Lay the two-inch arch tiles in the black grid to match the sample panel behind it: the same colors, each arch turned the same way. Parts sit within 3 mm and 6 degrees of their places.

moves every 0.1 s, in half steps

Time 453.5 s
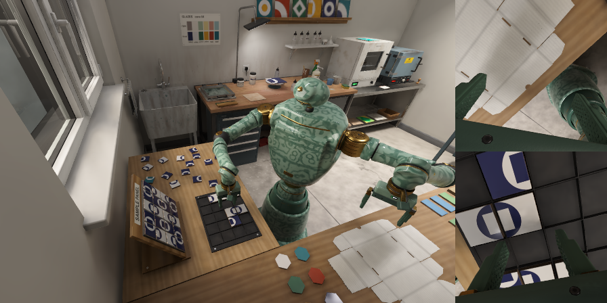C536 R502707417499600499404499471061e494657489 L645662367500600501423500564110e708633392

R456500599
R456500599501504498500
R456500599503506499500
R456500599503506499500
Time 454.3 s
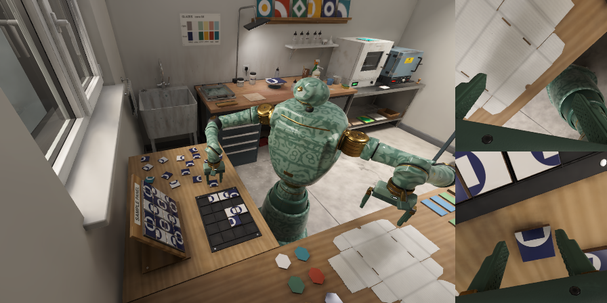C536 R484710457499600499403499477061e484655529 L645662367500600501423500564110e708633392

R495506515501502498500
R499500502
hold
hold
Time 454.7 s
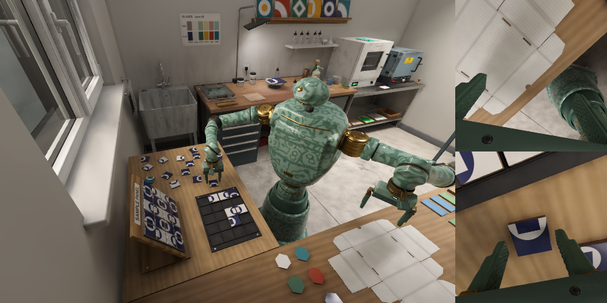C536 R484711459500600500402500478061e484655531 L645662367501600501423500564110e708633392

hold
R502510501
R502520501
R500518500499498502500
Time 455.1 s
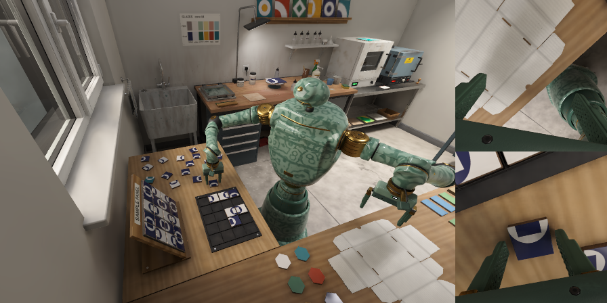C536 R484713459500600500402500478061e485656531 L645662367501600501423500564110e708633392

R500508500
R500502500500500500500
hold
hold
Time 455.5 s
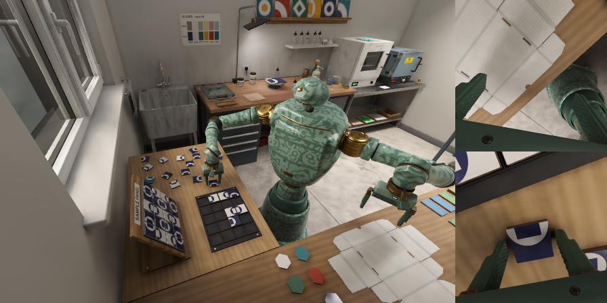C536 R484714459500600500403500477061e485657531 L645662367501600501423500564110e708633392

R500498500500500500460
R502498501500500500460
R502500501500500500460
R500500500500500500490
R500496500500500500490
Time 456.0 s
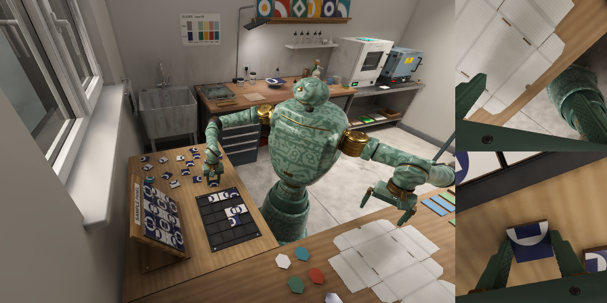C536 R484714459500600500403500477049e485657531 L645662367500600501423500564110e708633392

R507474492500498500490
R516452478
R537458451500496500500
R554478426500496500500
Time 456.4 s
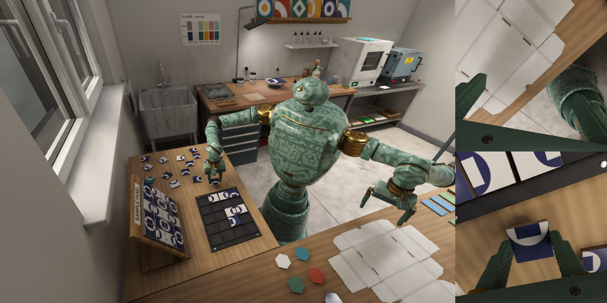C536 R488707453500600500403500476049e484655525 L645662367501600501423500564110e708633392

R562492412500496500500e511512404
R563496408500496500500
R565498408500496500500
R566500411497496501500
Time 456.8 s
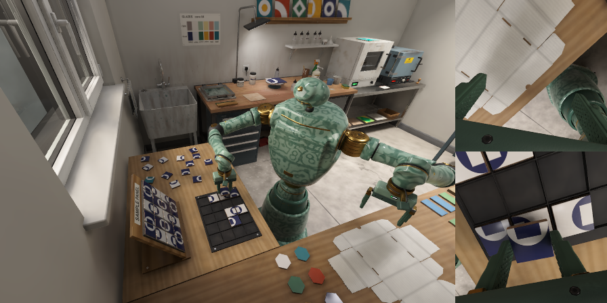C536 R501706434500600501404500473049e488656504 L645662367501600501423500564110e708632392

R566498411497494501500
R564498410
R564498410498496499500
R563502412498496499500
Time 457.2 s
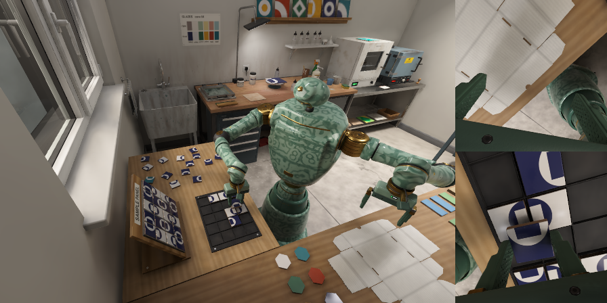C536 R515706414500600501405500470049e497656483 L645662367501600501423500564110e708632392

R557508418498496499500
R548514432497496501500
R529510461497496501500
hold
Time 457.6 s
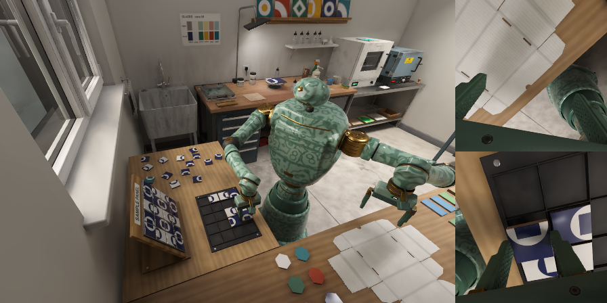C536 R526708400499600500406500467049e509656470 L645662367501600501423500564110e708633392

hold
R497500501
R500500500
hold
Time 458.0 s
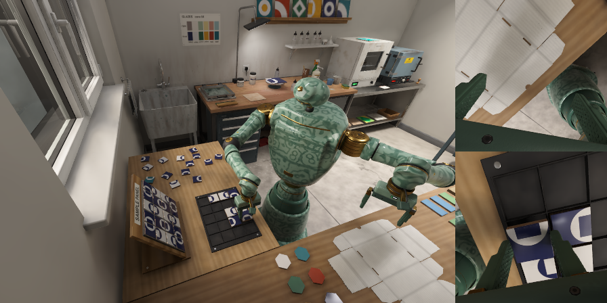C536 R525708400500600500406500467049e509656470 L645662367501600501423500564110e708632392

R500510500
R498518499e506518500
R500516500
R500510500500500500512
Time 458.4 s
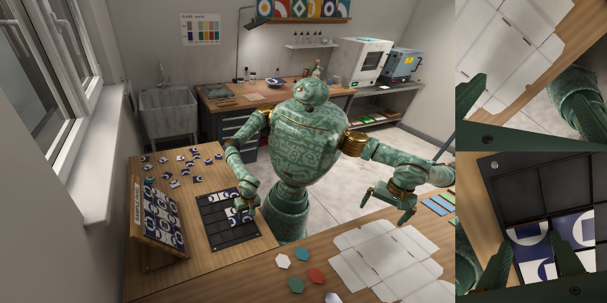C536 R525711399500600500406500467049e510659470 L645662367501600501423500564110e708633392

hold
hold
hold
R500498506
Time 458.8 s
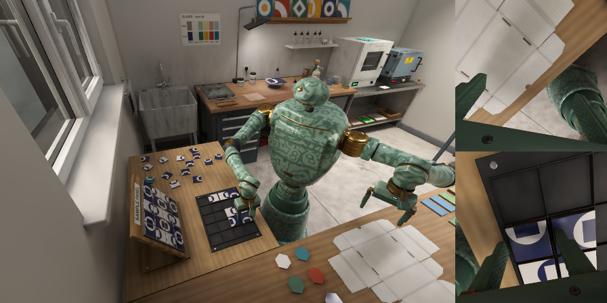C536 R525712399500600500406500467061e510659470 L645662367500600501423500564110e708633392

R488482528
R475466553
R463472574500502500500
R457490589
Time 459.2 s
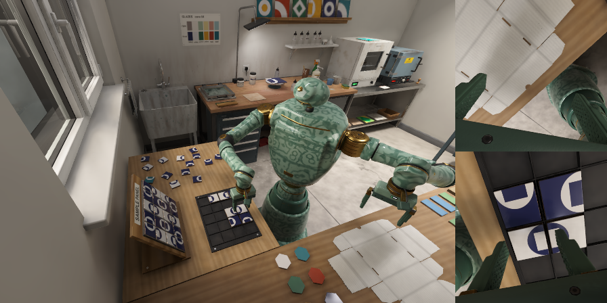C536 R519707412499600499406499467061e501657479 L645662367500600501423500564110e708633392

R455500594
R454502598
R454500598
R454500598
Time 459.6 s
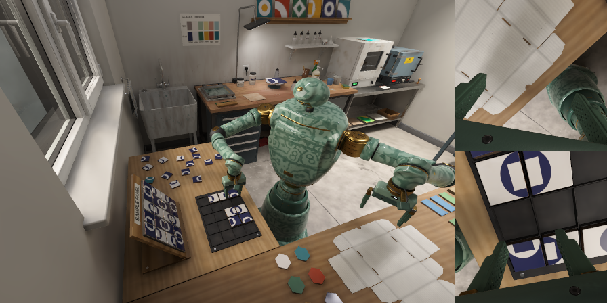C536 R510707432499600499406499467061e490657499 L645662367500600501423500564110e708633392

R454500598e472500601
R454500598e480500603
R453502600
R454500598
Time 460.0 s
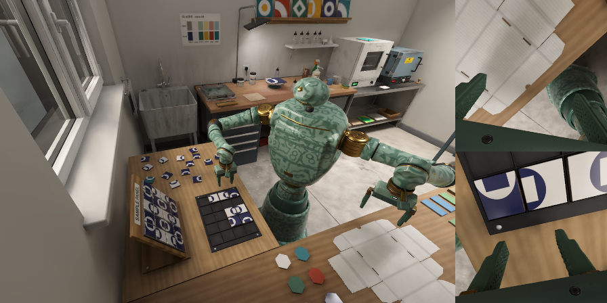C536 R499707453499600499406499467061e485657521 L645662367500600501423500564110e708633392

R454500598
R454500598
R455500596501502498500
R455500596
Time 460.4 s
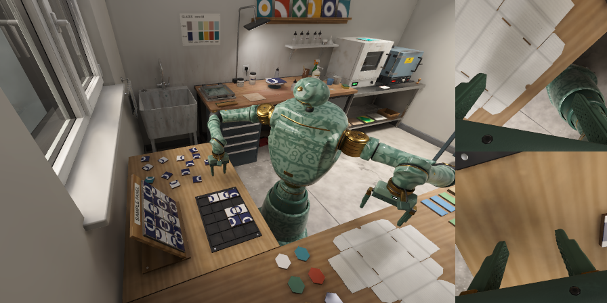C536 R489707474500600499405500468061e486652544 L645662367500600501423500564110e708633392

R453500596
R454500594
R455500594
R457502595
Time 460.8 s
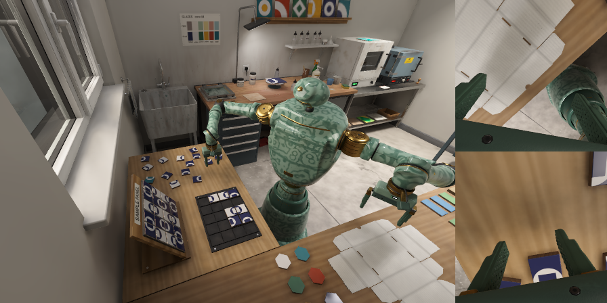C536 R479708495500600499405500468061e492642563 L645662367500600501423500564110e708633392

R461512586
R466522571
R479516541
R493504514
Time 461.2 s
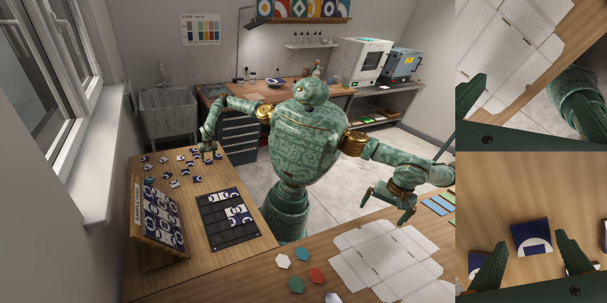C536 R473711507500600499405500468061e497635572 L645662367501600501423500564110e708633392

hold
hold
hold
R500510500500504500500
R500520500500508500500
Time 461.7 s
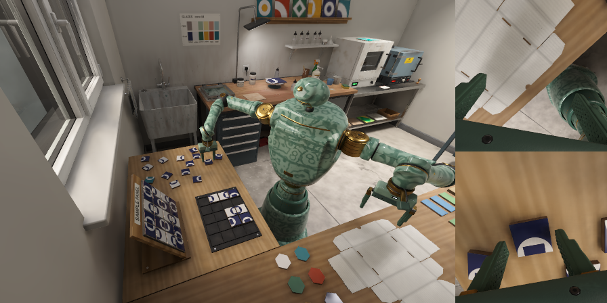C536 R473712507500600500405500469061e497635572 L645662367501600501423500564110e708633392

R500516500
R500508500
hold
hold
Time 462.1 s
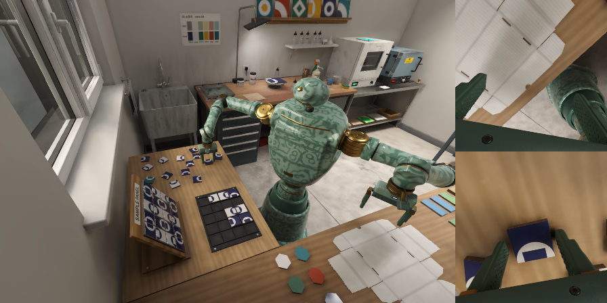C536 R473714507500600500404500471061e497636572 L645662367501600501423500564110e708633392

R500500500500500500460
R500500500500500500460
R500498500500500500460
R500498500500500500490
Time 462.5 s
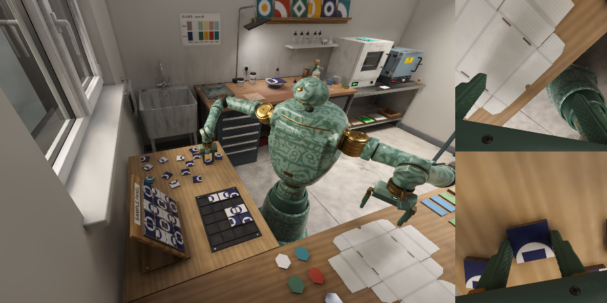C536 R473714507500600500404500471049e497636572 L645662367501600501423500564110e708633392

R501494498500500500490
R505474491500500500490
R513454477
R526460446
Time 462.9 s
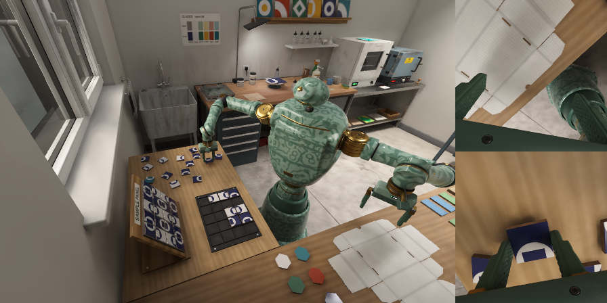C536 R474709505500600500404500471049e497636571 L645662367501600501423500564110e708633392

R539480416500498500500
R546494402
R547498400
R547498400
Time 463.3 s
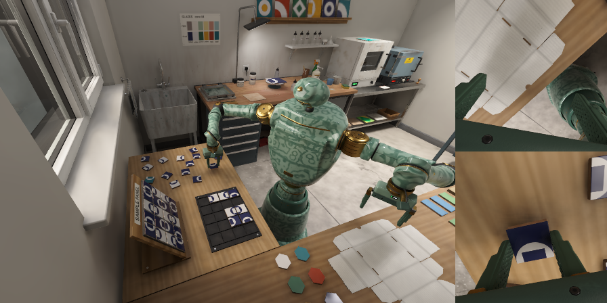C536 R484706485500600500404500471049e489647557 L645662367501600501423500564110e708633392

R548498401500498500500e472538401
R548500401
R547498400
R547498400
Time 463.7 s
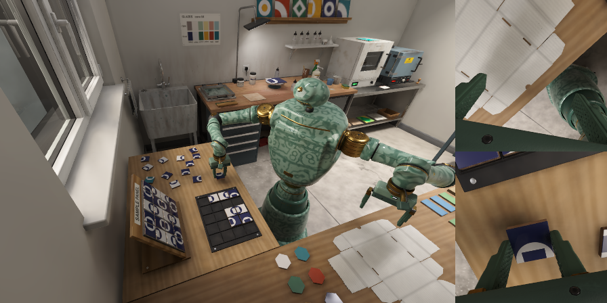C536 R494706463500600500405500470049e484655534 L645662367501600501423500564110e707633392

R548498401
R548500401499498502500
R548500401
R548498402498498499500
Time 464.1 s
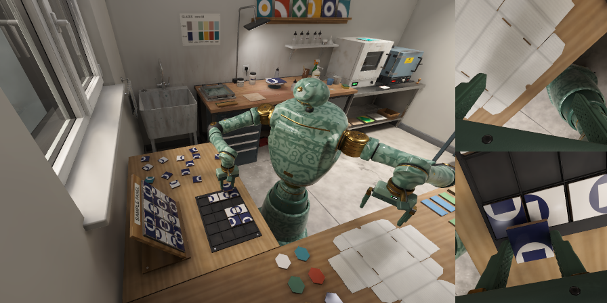C536 R504706441499600501405500469049e486657510 L645662367501600501423500564110e707633392

R548498402
R547500400
R547500400e550506403
R547498400497498501500e557506406
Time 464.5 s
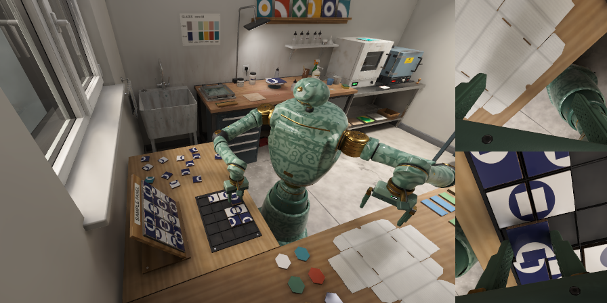C536 R515706419500600501405500468049e495657488 L645662367501600501423500564110e708633392

R547498400
R547498400
R546500402
R543508411
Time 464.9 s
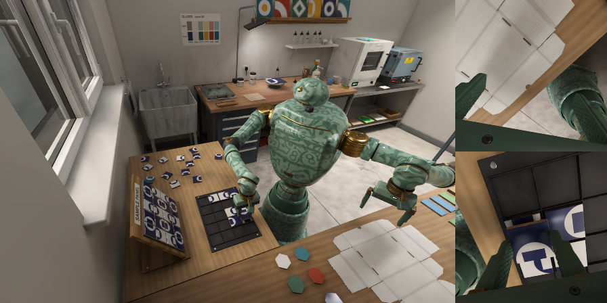C536 R525706397500600501405500468049e511656467 L645662367501600501423500564110e707633392

R535516426498498499500
R518512456
hold
hold
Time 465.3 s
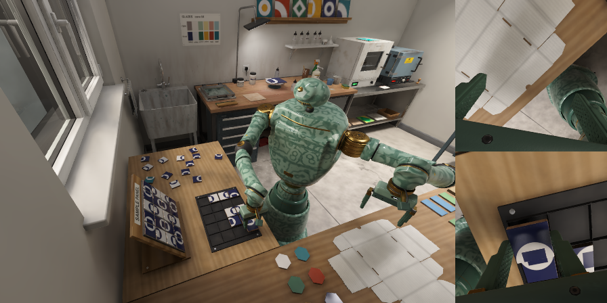C536 R530708386500600500406500467049e524654458 L645662367501600501423500564110e707633392

hold
hold
hold
R502514501
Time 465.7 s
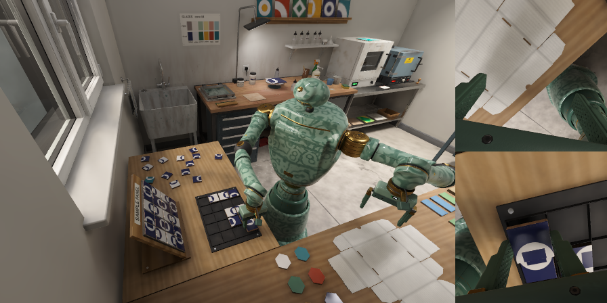C536 R530708387500600500406500467049e523654459 L645662367500600501423500564110e708633392

R502526501
R502522501
R502512501500500500512
hold
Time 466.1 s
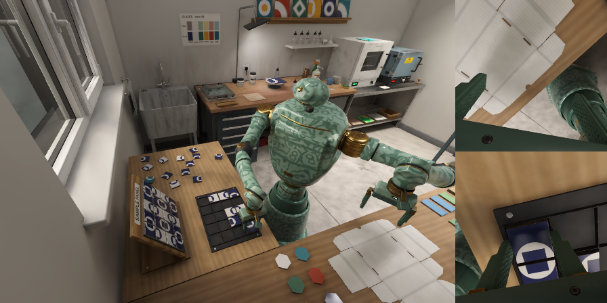C536 R530713387500600500406500467058e525656459 L645662367501600501423500564110e708633392

R499500502
hold
R499496504
R496480516500502500500
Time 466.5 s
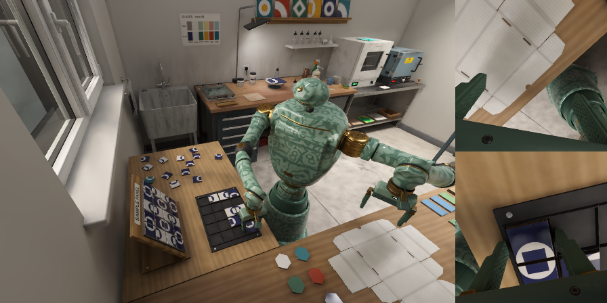C536 R530713387500600500406500467061e524656459 L645662367501600501423500564110e708633392

R490464533498506499500
R480470561498508499500
R473486588500508500500
R470498602502508501500
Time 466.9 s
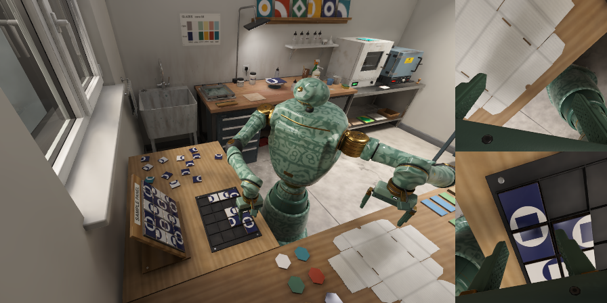C536 R526707399500600499404499472061e510658470 L645662367500600501423500564110e708633392

R470500606503508499500
R470500606503508499500
R468500606503510499500
R468502606503510499500
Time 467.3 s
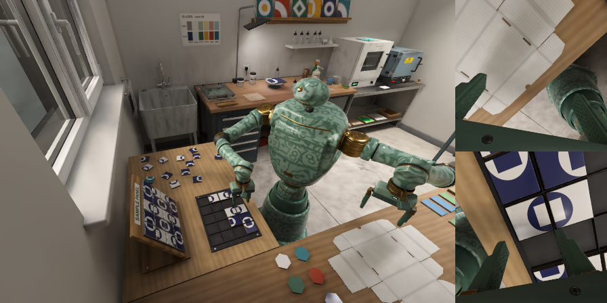C536 R520707421499600499402499478061e494659489 L645662367500600501423500564110e708633392

R470502606503508499500
R470500606503508499500
R468500606503508499500
R468500606503510499500
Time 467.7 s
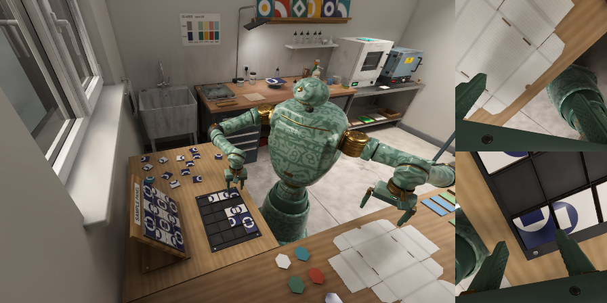C536 R513707444500600499401499484061e486657511 L645662367500600501423500564110e708633392

R470500606503510499500e489494609
R471500604503508499500
R469502604502508501500
R468500606500510500500
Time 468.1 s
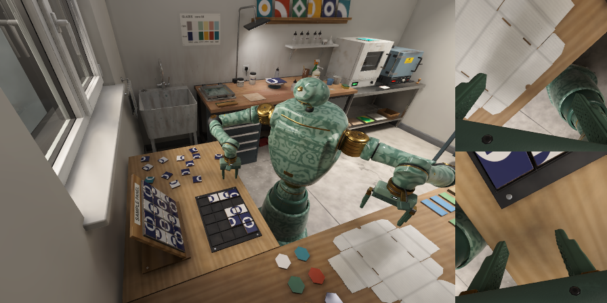C536 R506708466499600499400499491061e485654535 L645662367500600501423500564110e708633392

R468500606501510498500
R469500604503508499500
R470500602502508501500
R470500602500508500500
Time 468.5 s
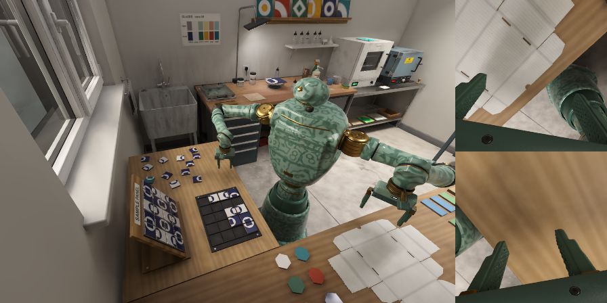C536 R499708489500600500400500498061e490645560 L645662367500600501423500564110e708633392

R469500604500508500500
R469500604502510501500
R470502600502510501500
R474512590501508498500
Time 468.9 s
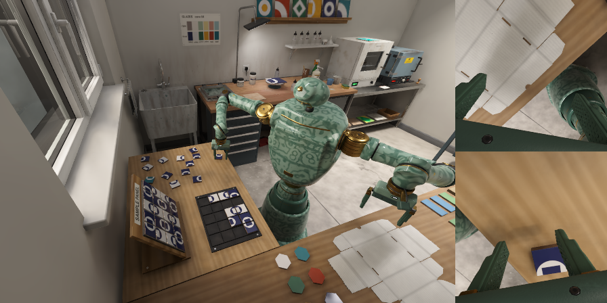C536 R492708511499600500400499505061e503629578 L645662367500600501423500564110e708633392

R477520577500508500500e544464537
R486516546
hold
R499500502
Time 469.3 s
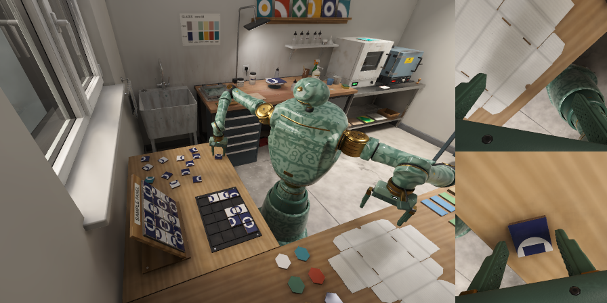C536 R489711521499600499400499508061e509624583 L645662367500600501423500564110e708633392

hold
hold
R500508500
R501516498501498498500
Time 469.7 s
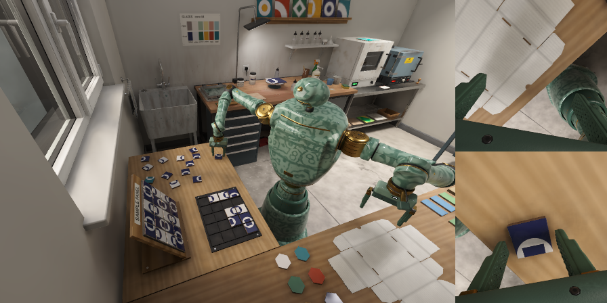C536 R489712521499600500400500508061e508624583 L645662367500600501423500564110e708633392

R501516498
R500508500
hold
hold
R500500500500500500460
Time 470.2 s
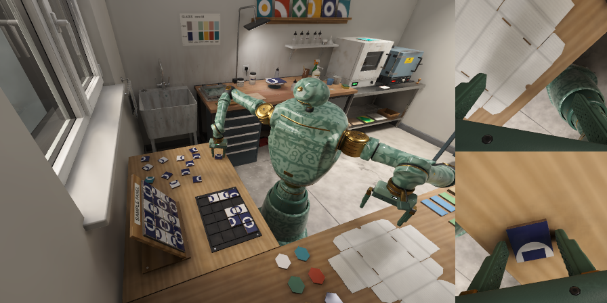C536 R489714521500600500400500507061e507625582 L645662367500600501423500564110e708633392

R500500500500500500460
R500500500500500500460
R502500501500500500490
R502486494500498500490
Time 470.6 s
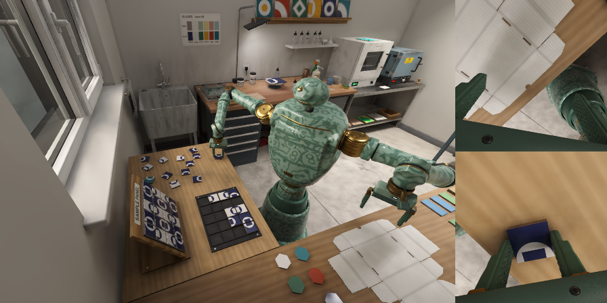C536 R489714521500600500400500507049e507625582 L645662367501600501423500564110e708633392

R505460485500494500490
R512454462500492500500
R521472431500490500500
R524488411500490500500
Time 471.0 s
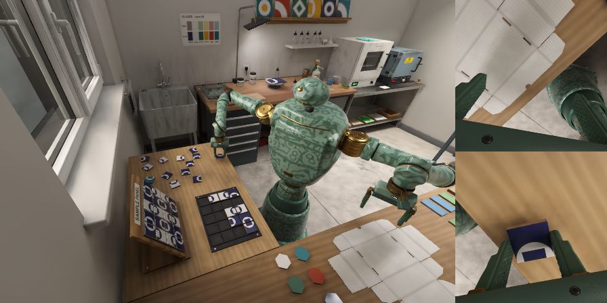C536 R492706510500600500400500500049e504628579 L645662367501600501423500564110e708633392

R526496403500490500500
R529498402500488500500
R529500402500488500500
R526500403498490499500e457560406
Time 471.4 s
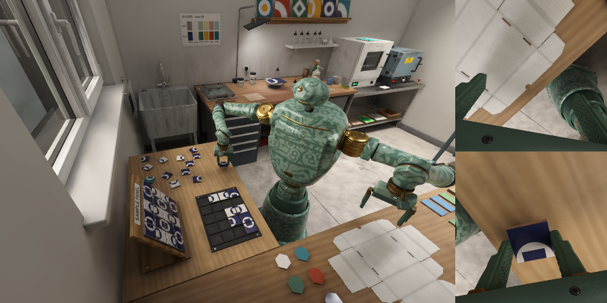C536 R498706489500600501400500492049e491644562 L645662367501600501423500564110e707633392

R526498403497490501500
R528498404499488502500
R530500405500488500500
R528498404498488499500
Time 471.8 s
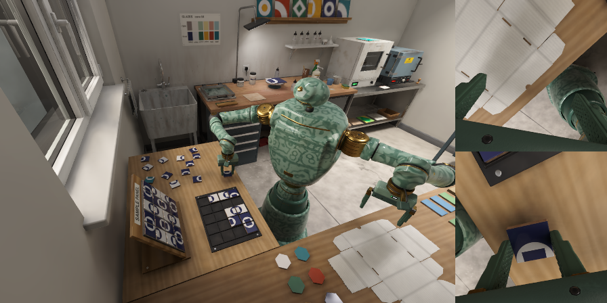C536 R504706467500600501401500484049e485654539 L645662367501600501423500564110e708633392

R526498403497490501500
R528498404499490502500
R528500404500488500500
R528498404498488499500
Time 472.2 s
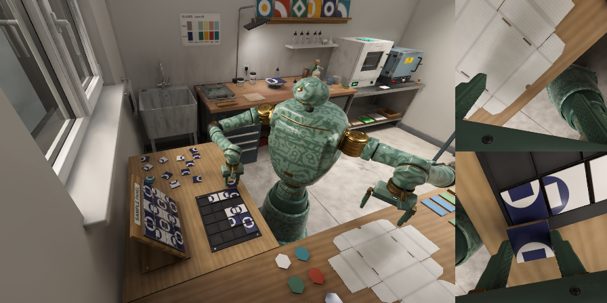C536 R510706446500600501403500475049e485658516 L645662367501600501423500564110e708633392

R528498404498490499500
R526504410497490501500
R523512419497488501500
R517514442498490499500
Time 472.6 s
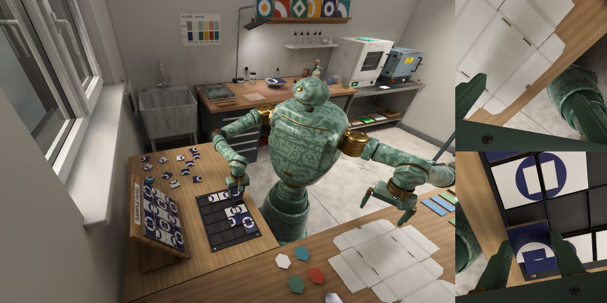C536 R516708427500600501405500467049e491659496 L645662367501600501423500564110e708633392

R507508475
hold
hold
hold
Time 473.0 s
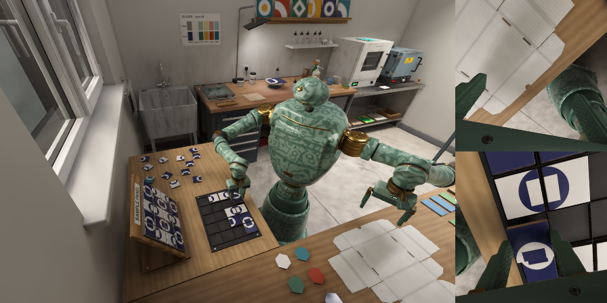C536 R516708426500600500406500467049e493660494 L645662367501600501423500564110e708633392

hold
R500512500
R500524500
R501520498
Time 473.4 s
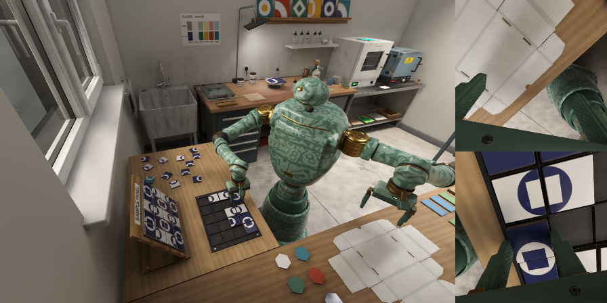C536 R516712425500600500406500467049e494662494 L645662367501600501423500564110e708633392

R500510500500502500512
hold
hold
hold
R499496502
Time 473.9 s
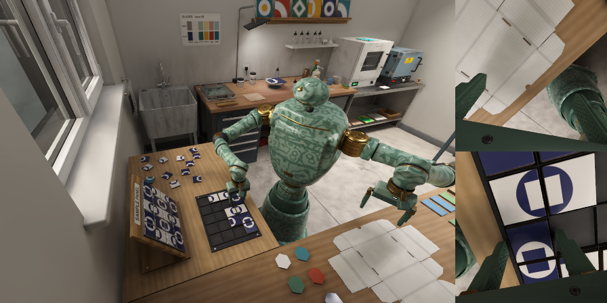C536 R516712425500600500405500467061e494663494 L645662367501600501423500564110e708633392

R493480512e493496512
R481466529
R465474555500502500500
R451490576
